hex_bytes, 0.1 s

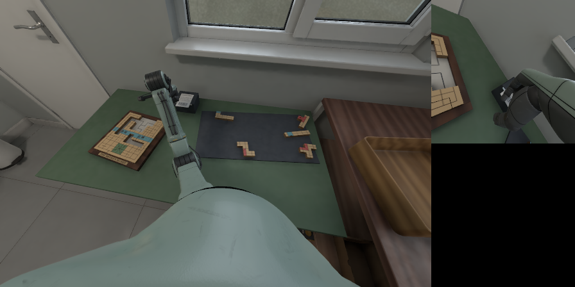R -233 539 627, 14 99 4, -21 -1 98, 19, tips 20 30 148, 20 83 150, 8 52 89, -13 48 80. Base. Camera 662, 0 82 57, 100 0 0

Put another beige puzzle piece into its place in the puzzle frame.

6B07CF82A81F83F90CD57800800800800800800800800800800800800800800800
